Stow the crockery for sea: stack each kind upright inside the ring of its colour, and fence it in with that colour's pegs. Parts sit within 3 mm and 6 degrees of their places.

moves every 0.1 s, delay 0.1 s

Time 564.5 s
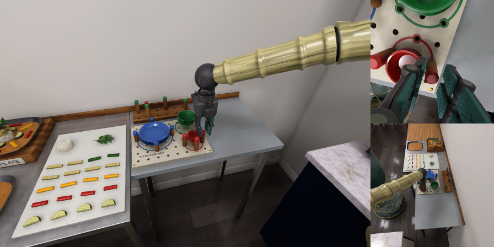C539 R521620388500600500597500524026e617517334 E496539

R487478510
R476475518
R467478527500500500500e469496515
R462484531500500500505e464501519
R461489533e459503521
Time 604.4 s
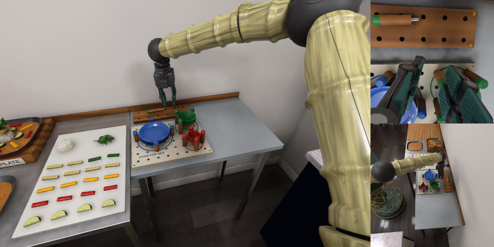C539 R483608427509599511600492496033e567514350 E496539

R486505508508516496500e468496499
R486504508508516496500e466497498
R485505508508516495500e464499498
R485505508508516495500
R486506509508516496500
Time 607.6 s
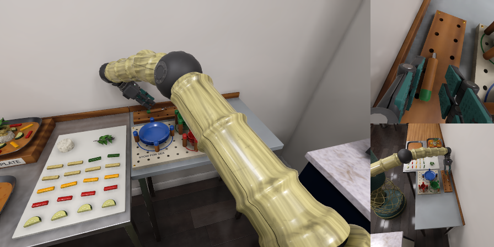C539 R455622445562576518528500404033e497546349 E496539

R499516499
R500514499
R500512499
R500510500
R499507500500499501500
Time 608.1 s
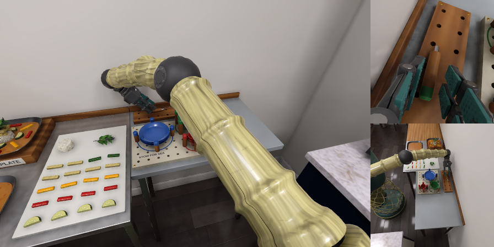C539 R455629444562576518528500404033e497549350 E496539

hold
hold
hold
R500500500500500500466
hold
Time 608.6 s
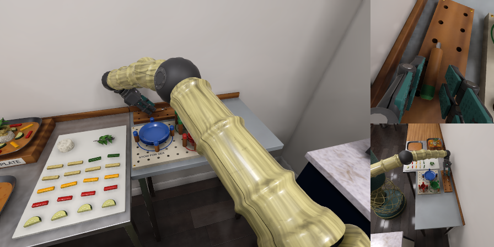C539 R455631444561577518529500404033e497550350 E496539

hold
hold
hold
hold
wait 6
R500493500
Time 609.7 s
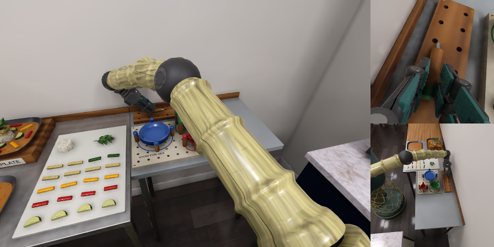C539 R455631444561577518529500404018e497550350 E496539

R500484500
R501470499e506484498
R504458497
R509451495500501501500
R513450492
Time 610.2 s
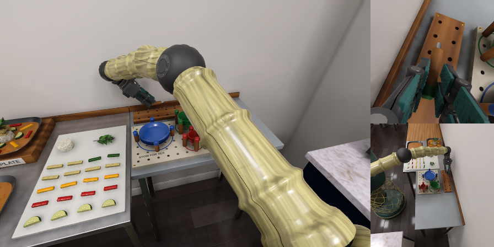C539 R455620444561577519529500404018e499542349 E496539

R517458490500502504500e527459495
R521467488501504509500
R524477487501506514500
R524484486501507516500
R523491485502508517500
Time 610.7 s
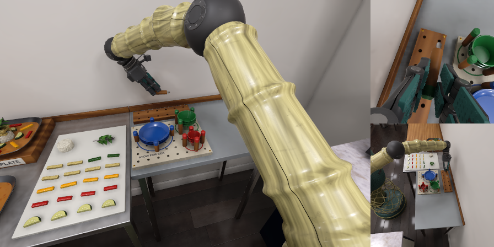C539 R466598437550585517522506403018e515519345 E496539

R524495485502508518500e558471497
R526496485501507518500e561476496
R527496484501507518500e561479494
R525496484501507517500e560482492
R524496484502507517500e560485491
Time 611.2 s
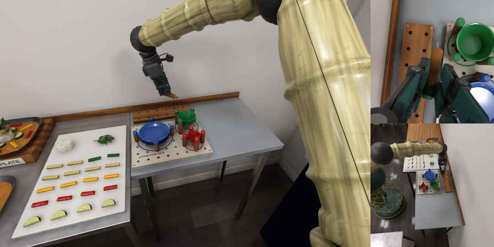C539 R479595429523596516505515401018e545503342 E496539

R525497485502507517500
R526496485501507518500
R526496485501507518500
R525496485502507517500e560498485
R525497484502507517500e559502484
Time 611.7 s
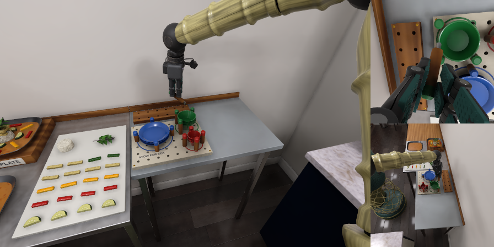C539 R493594421494598519487518402018e577496335 E496539

R525496484501507517500e559504482
R525496485501507517500e557507481
R525496486502507517500
R525499485502507517500e547503474
R525502484502506517500e538497471
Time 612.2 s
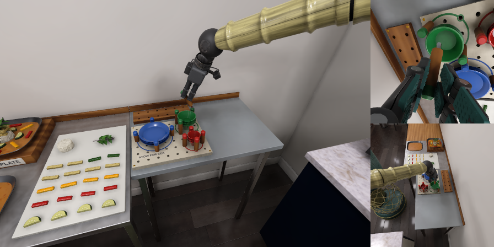C539 R506592412466591525469515406018e608498325 E496539

R523509485502506516500e531498474
R522517486501507516500e528502479
R520530488501506516500e524508488
R518540489502506515500e527520497
R512545493502506513500
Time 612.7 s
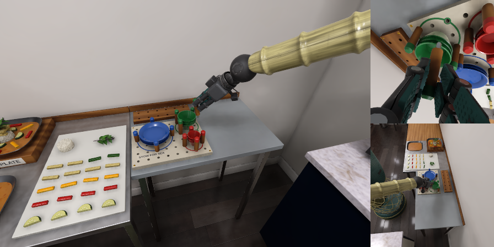C539 R518602405444575534455506411018e625499313 E496539

R506542496501505512500
R502531498501503509500
R501519499501502505500
R499508499
hold
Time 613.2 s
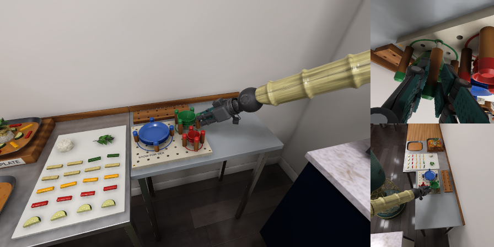C539 R521618404435565540448501414018e635514317 E496539

R499499500500500500500
hold
R500500500
R498501501
R497501502
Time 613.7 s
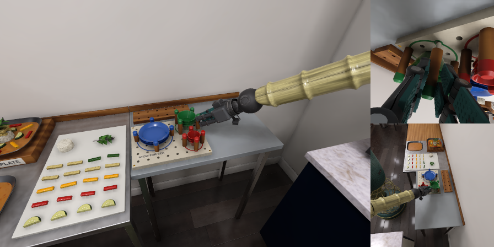C539 R521619404435565540448500415018e635514317 E496539

R497501502
R498501502
R499502502
R499504501
R499505500
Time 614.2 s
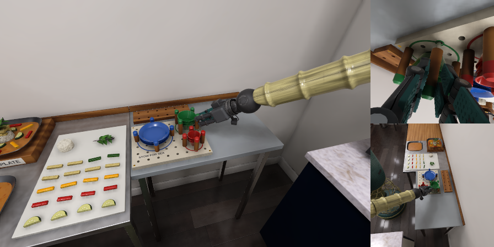C539 R520620405435565540448500415018e634515319 E496539

R500506499
R500507499
R500508500
R500508500
R499508500
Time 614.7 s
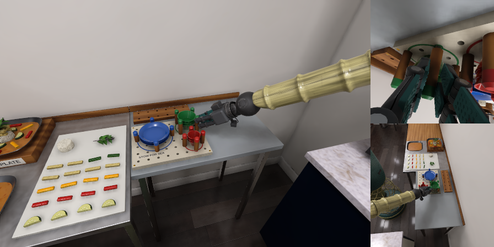C539 R520623405435564540448500415018e634516320 E496539

R499509500
R499510500
R500510500
R500500500500500500500
R499500500499500499500
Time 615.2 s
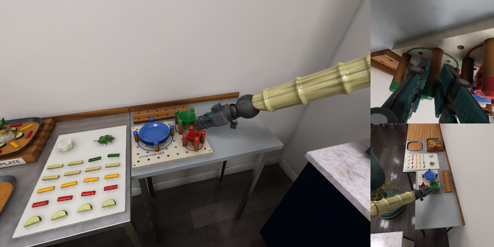C539 R520624405434563541448501415018e634518321 E496539

hold
R499500500
hold
hold
R500500500500500500510
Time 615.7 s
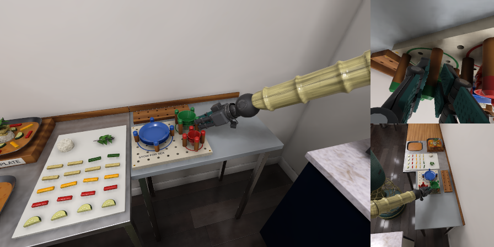C539 R520624405435564540448501415018e633517321 E496539

hold
hold
R499500500
hold
hold
R502494498
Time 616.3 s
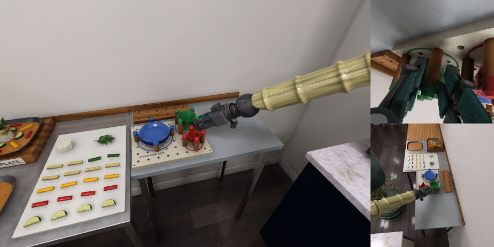C539 R520624405435564540448501415029e633517321 E496539

R505485496
R508473490500499499500
R509466484500498498500
R505471482501494496500
R500482484501489493500
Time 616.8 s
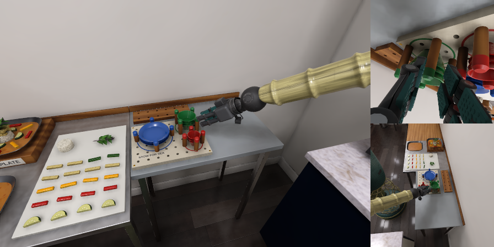C539 R523614401435565539449501414029e637511313 E496539

R497492488501486491500e508506496
R496495491502485491471
R496497491503484490500
R496498491503484490500
R495499491502484490500
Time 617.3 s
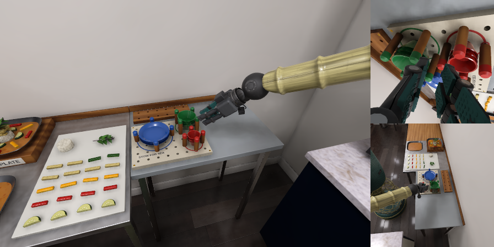C539 R522609394438574526472511404012e640512310 E496539

R495499491502484490500
R496500491502485490500e493499508
R495500491502485490500
R495501491502484490500
R494502491502484490500
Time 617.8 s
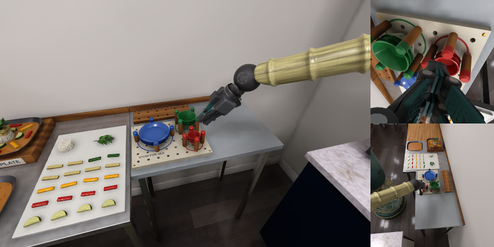C539 R521609390446583514500517401000e636512314 E496539

R494501491502484490500
R495501492503484490500e485494508
R495501492503485490500e485494508
R495501492502485490500
R495501492502484490500
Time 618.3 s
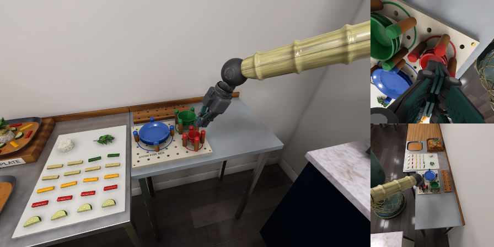C539 R518609385461592503536518408000e629508318 E496539

R495502491502485490500
R495503491502485490500
R495502492502484490500e480492508
R495502493503484490500e480493508
R495503493503485490500e479491507
